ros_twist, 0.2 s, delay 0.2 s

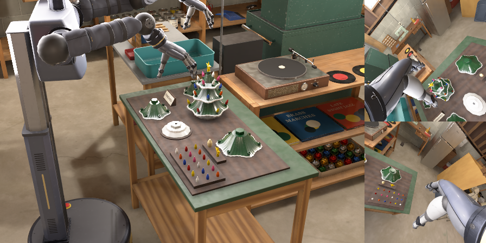R 477 -382 1307, 0 0 -100, 100 0 0, 96, tips 15 -12 123, 21 106 124, 4 106 125, -13 107 122, -28 104 102. L 629 85 1308, 0 0 -100, -100 0 0, 96, tips 15 12 123, 21 -106 124, 4 -106 125, -13 -107 122, -28 -104 102. Base. Camera 307 -1909 2037, 11 85 -52, 99 -13 -1

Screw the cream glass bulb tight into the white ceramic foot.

right_twist: {linear: {x: 0.000, y: 0.000, z: 0.000}, angular: {x: 0.00, y: 0.00, z: 0.00}}
right_gripper: {position: 0.096}
right_thumb: {thumb_x: 0.000, thumb_y: 0.000, thumb_z: 0.000}
right_index: {index_x: 0.000, index_y: 0.000, index_z: 0.000}
right_middle: {middle_x: 0.000, middle_y: 0.000, middle_z: 0.000}
right_ring: {ring_x: 0.000, ring_y: 0.000, ring_z: 0.000}
right_little: {little_x: 0.000, little_y: 0.000, little_z: 0.000}
left_twist: {linear: {x: 0.000, y: 0.000, z: 0.000}, angular: {x: 0.00, y: 0.00, z: 0.00}}
left_gripper: {position: 0.096}
left_thumb: {thumb_x: 0.000, thumb_y: 0.000, thumb_z: 0.000}
left_index: {index_x: 0.000, index_y: 0.000, index_z: 0.000}
left_middle: {middle_x: 0.000, middle_y: 0.000, middle_z: 0.000}
left_ring: {ring_x: 0.000, ring_y: 0.000, ring_z: 0.000}
left_little: {little_x: 0.000, little_y: 0.000, little_z: 0.000}
cmd_vel: {linear: {x: 0.000, y: 0.000}, angular: {z: 0.40}}
